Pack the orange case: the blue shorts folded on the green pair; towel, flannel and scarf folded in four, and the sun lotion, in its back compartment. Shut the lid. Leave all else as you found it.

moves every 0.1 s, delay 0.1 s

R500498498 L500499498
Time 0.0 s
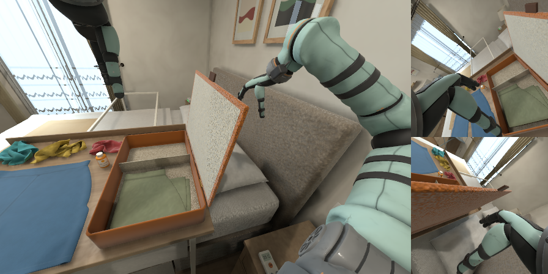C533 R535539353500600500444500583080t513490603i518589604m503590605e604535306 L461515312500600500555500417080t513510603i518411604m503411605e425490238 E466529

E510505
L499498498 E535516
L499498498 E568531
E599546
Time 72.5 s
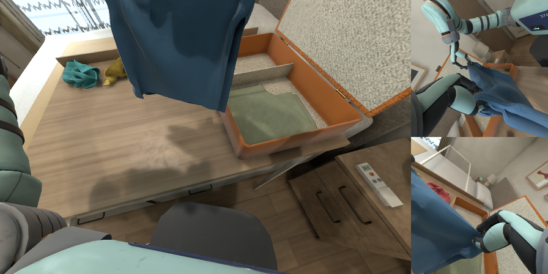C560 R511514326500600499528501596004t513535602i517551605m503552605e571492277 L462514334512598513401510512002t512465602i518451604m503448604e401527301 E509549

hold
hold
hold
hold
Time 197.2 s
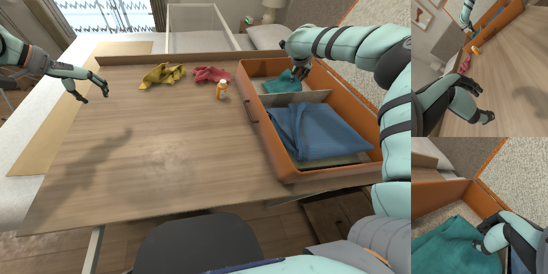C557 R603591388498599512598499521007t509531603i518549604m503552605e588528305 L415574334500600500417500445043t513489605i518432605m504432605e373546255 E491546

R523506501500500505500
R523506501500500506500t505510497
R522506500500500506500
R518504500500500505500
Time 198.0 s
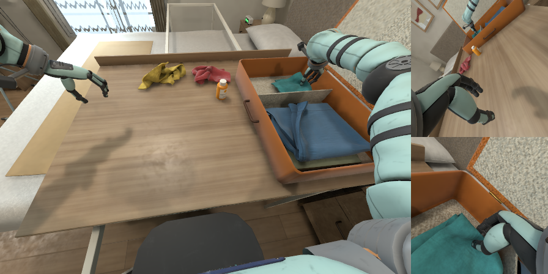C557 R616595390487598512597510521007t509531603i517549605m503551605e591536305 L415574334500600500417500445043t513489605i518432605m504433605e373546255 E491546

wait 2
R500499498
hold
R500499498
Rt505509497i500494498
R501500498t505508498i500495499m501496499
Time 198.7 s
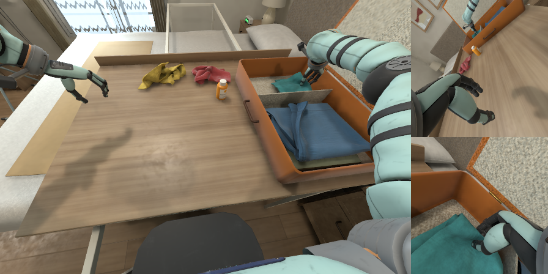C557 R616595390487598512597510521007t509531603i517549605m503551605e591537305 L415574334500600500417500445043t513489605i518432605m504433605e373546255 E491546

Rt505507498i500496499m501497499
R501500497t504502499i500499499m500499499
R501500497t503494501i500505500m500504500
R501499498t503492501i500507500m500505500
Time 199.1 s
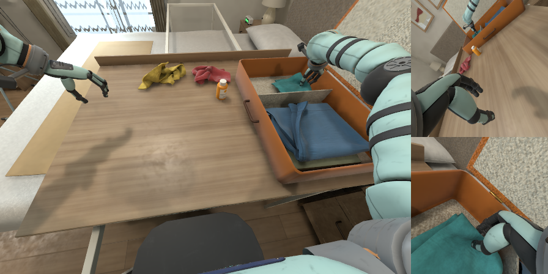C557 R616596390487598512597510521008t510530603i518549605m504552605e591537305 L415574334500600500417500445043t513489605i518432605m504432605e373546255 E491546

R501498498500500499500t503493501i500507500m500505500
R500498498500500498500t502492500i500507500m500505500
R500498498500500498500t500495500i500504500
R501498498500500498500t500495500i500505500m500505500
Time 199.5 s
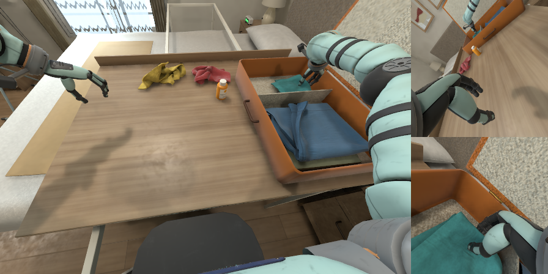C557 R617596390489599512597508521026t513520604i518559605m504558605e590537305 L415574334500600500417500445043t513489605i518432605m504432605e373546255 E491546

R501498498501500498500t500496500m500504500
R501498498501500498500t500495500i500505500m500505500
R501490497501499498500
R501477497501498497500
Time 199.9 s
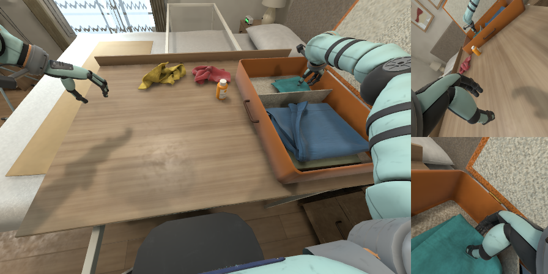C557 R617596390492599513597505522036t513515604i518564605m504564605e591536305 L415574334500600500417500445043t513489605i518432605m504433605e373546255 E491546

R500468497501497496500
R500466496501497496500
R497466495500494496500t500499500i500501500m500501500e503480493
R493467493500490496500e507476490
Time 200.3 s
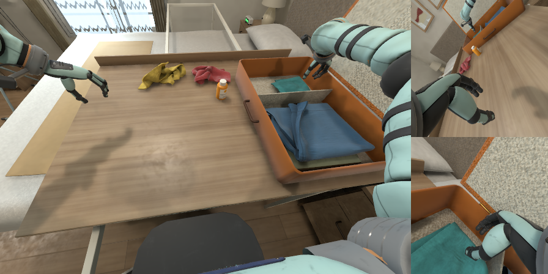C557 R618584390496599514597500525039t513514604i518565605m504565605e594530303 L415574334500600500417500445043t513489605i518432605m504433605e373546255 E491546

R488469491501488496500t500498500i500501500m500502500
R482472490501488496500
R478475489500488496500t500498500i500501500
R476478488500489497500
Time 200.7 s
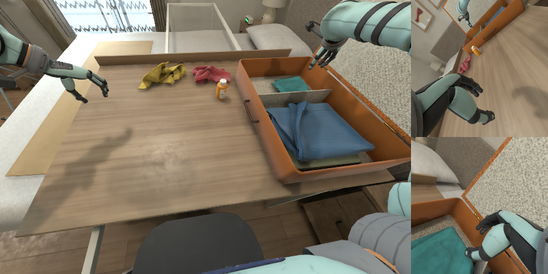C557 R612570386501599515590493543042t513512604i518566605m503567605e600517294 L415573334500600500417500445043t513489605i518432605m504432605e373546255 E491546

R479482489500491497500i500501500
R484488491500493498500
R490493494500496499500
R496496497
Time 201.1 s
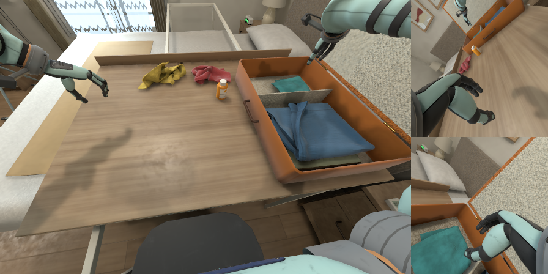C557 R604564383503599515584489554043t513511604i518567605m503567605e602514291 L415573335500600500417500445043t513489605i518432605m504432605e374546256 E491546

hold
hold
hold
R496496496500496500500 L505498504501497499500
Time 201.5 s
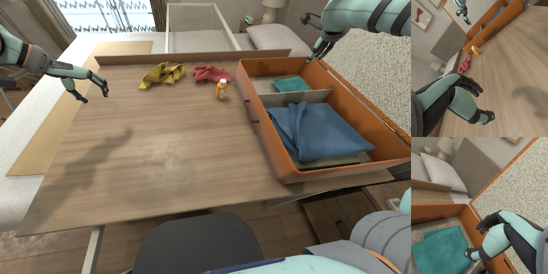C557 R603564382503599515583489554043t513511604i518567605m503567605e602513290 L415573334500600500417500445043t513489605i518432605m504432605e373546255 E491546

R491494493500492499500t500499500i500501500m500501500 L511499511503494498500i500501500m500501500
R486492491500489498500 L516500516505492497500
R483491488500487498500m500501500 L519501520506490496500t500499500
R481491487500486498500 L520501521506489495500
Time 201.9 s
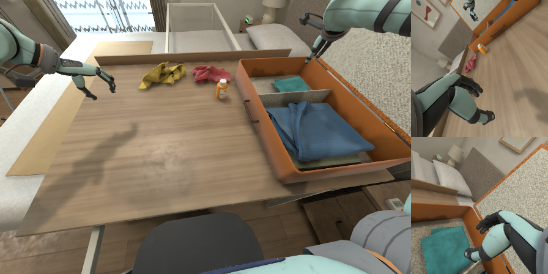C557 R598561380503599516575487565044t513511604i518568605m503568605e605512287 L420574341503600505423506437043t513489605i518433605m504433605e375547258 E491546

R480491486499485498500i500501500m500501500 L520502521506488495500
R480492485499485498500 L519503521506488495500t500499500i500501500m500501500
R480493484500486498500t500499500 L519503521507488495500i500500501
R479494483500486498500e505497492 L518504521507488496500t500495500i500503500m500502500
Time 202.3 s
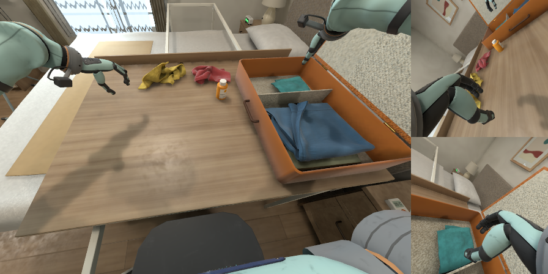C557 R589558374504599516558485580045t513510604i518568605m503569605e609511282 L429576351509599514436517425041t513488605i518434605m504434605e378551263 E491546

R478494483500485498500i500501500m500501500 L518505520506489496500t500498500i500502500
R478494482500485498500 L517505520506488495500t500495499i500504499m500502499
R478496481499485498500t500499500 L516506520507488495500t500501500i500501500m500501500
R477497481499486498500 L516506520507488495500
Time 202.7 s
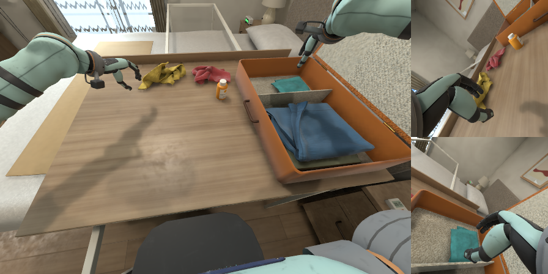C557 R580557367504598517538483591047t513510604i518569605m503569605e613511277 L437578361512596525451528417035t513484604i518437605m504436605e382554268 E491546

R476497481500486498500 L515507519506489496500i500499500
R476497481500485499500 L514507519506490497500t500501500
R476499479500485499500 L514507519506491497500
R476500478500485500500 L514508519506493498500
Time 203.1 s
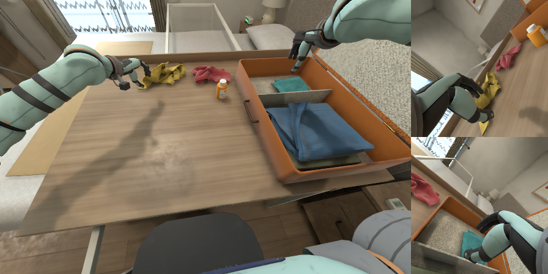C557 R568556358503598518514482597048t512509604i518569605m503570605e616512273 L444582371513592536468539413037t513486605i518436605m504436605e390561275 E491546

R475499477499485500500 L513509519506494499500
R474500475499485500500 L513510518505494499500
R473501474500485501500 L512511518505494499500
R473502473500486501500 L511512518505494499500
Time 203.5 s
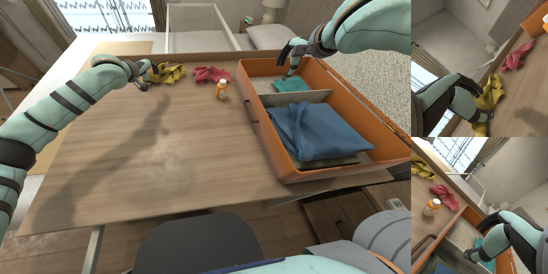C557 R558557349499598518494482598048t512509604i518569605m503570605e617513270 L449586379512590543475545414037t513486605i518436605m504436605e396566279 E491546

R472502472499486500500e499497499 L511513518505494499500
R471502471499485500500e498496500 L511514518506494499500
R471503470499485501500e498498501 L510515517506494499500
R470504469499485501500e498498502 L509515517505494499500
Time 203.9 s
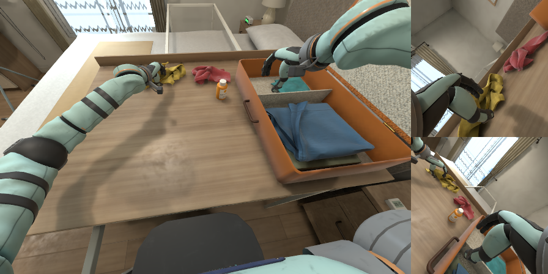C557 R545559337495598517473482594048t512509604i518569605m503570605e618512269 L454593388509586551483551416037t513486605i518436605m504436605e406573283 E491546

R471505470500485500500e496497505 L509515516505495499500
R477504476500488500500 L506512512504496499500
R484502483499492501500 L504507508503497499500
R491501490 L502504503
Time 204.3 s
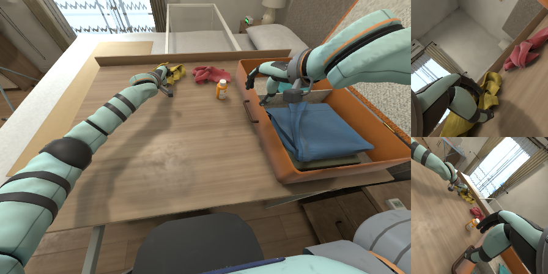C557 R534561326492598516455482587048t513509604i518569605m503570605e617512270 L458599395507582556490557418037t513486605i518436605m504436605e417578285 E491546

R497499496500499500500
hold
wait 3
R499499499
R498498499 L498498498
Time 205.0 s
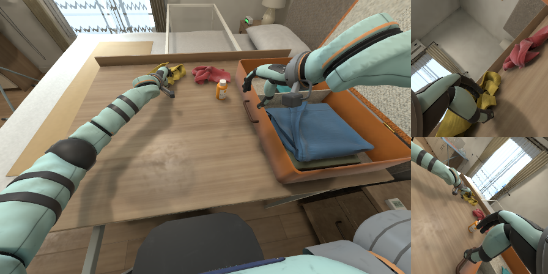C556 R533561324491598515453482587048t513509604i518569605m503570605e617511270 L458600396507582557491557419037t513486605i518436605m504436605e419579285 E491546

R498498499
hold
hold
L500500500t500499500
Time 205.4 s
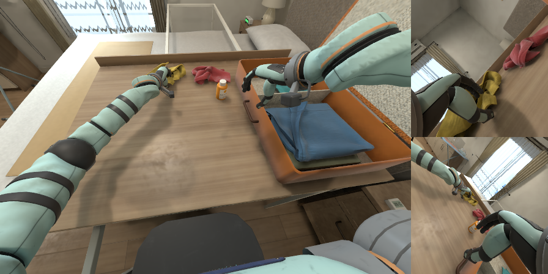C556 R533561324491598515453482587048t512509604i518569605m503570605e617511271 L458600396507582557491557419037t513486605i518436605m504436605e419579285 E491546

L501502501
L501501502t500495500i500502500m500502500
L500500503t500498500
L500500504t500496500i500502500
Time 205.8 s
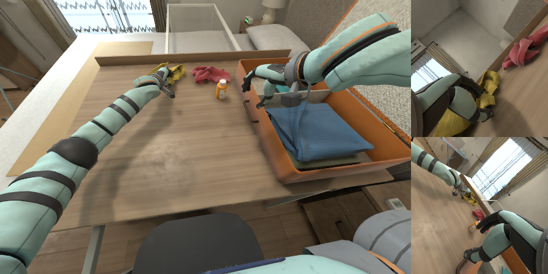C556 R533561324491598515453482587048t512509604i518569605m503570605e617511271 L458601397507582557491557419033t513483605i518437605m504437605e421578286 E491546

L500499503t499500500i500502500m500501500
L500499503
L500499503t500499500i500502500m500503500
L500499503t500497500m500501500
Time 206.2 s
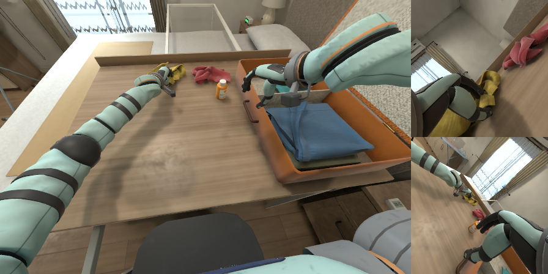C556 R533561324491598515453482587048t512509604i518569605m503570605e617511271 L459601399507582557491557419030t512482605i518439605m504438605e422577287 E491546

L500500503t501490498i500505499m500503499
L500500502t501484496i500509498m500505498
L500499501t501485496i500510498m500506499
L500499500
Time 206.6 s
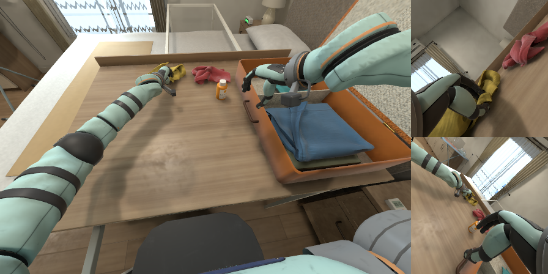C557 R533561324491598515453482587048t512509604i518569605m503570605e617511270 L459602401507582557491557419009t513468602i518447603m504444604e425576288 E491546

Lt501494498i500505499m500504499
Lt501495498i500505499m500503499
Lt501494499m500503500
Lt501494498i499505499m500503500
L500499498t500493498i499506499
Li500507498m500503499
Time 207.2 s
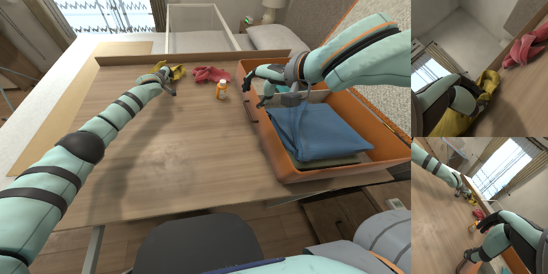C557 R533561324491598515453482587048t512509604i518569605m503570605e617511270 L459602401507582557491557419004t514465602i517449604m504449604e425576289 E491546

L499499498t501492497i500507498m500503499
Li500507498m500503499
L499498498
hold
Lt501491497
Li499507498
Lm500503500
Li500508497
Lt501490496m500504499
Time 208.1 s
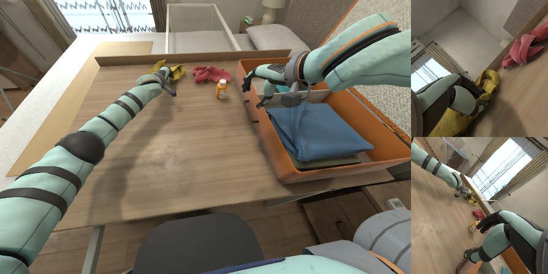C557 R533561324491598515453482587048t513509604i518569605m503570605e617511270 L459602401507582557491557419003t513466602i517450605m503450604e425576288 E491546

Li500509497
hold
hold
hold
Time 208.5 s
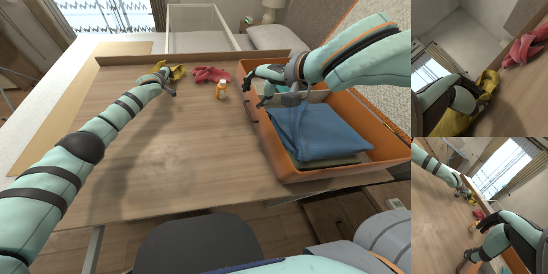C557 R533561324491598515453482587048t512509604i518569605m503570605e617511270 L459602401507582557491557419003t514466603i518450605m503451604e425576288 E491546

hold
L497488496
L494477494499500500500
L491467491498500501500
L490460490497500501500e480481502
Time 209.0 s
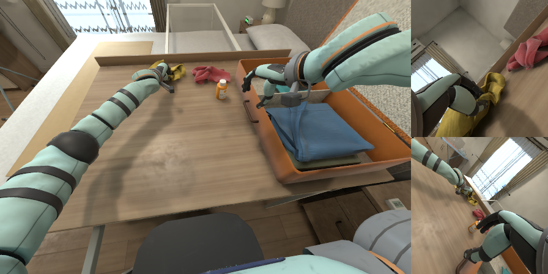C557 R533561324491598515453482587048t512509604i518569605m503570605e617511270 L457596399506583556491556418003t514466603i518450605m503451604e422575288 E491546

L490457489497500500500e481478502
L490456490498500500500e484478501
L491456490498500500500
L492456490497500500500
